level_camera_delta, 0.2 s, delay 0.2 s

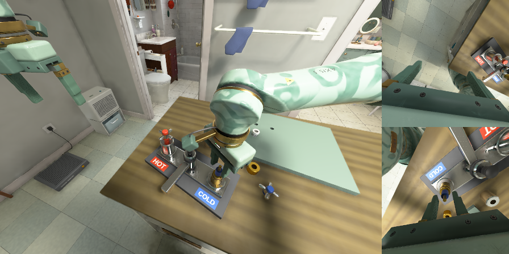R 79 317 178, 1 100 -1, -51 1 86, 34. L -339 168 284, 0 100 0, 100 0 -8, 110. Base. Camera 441, 0 69 73, 100 0 0

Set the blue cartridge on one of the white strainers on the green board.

R500519500500500500500 L500500500 B500500500
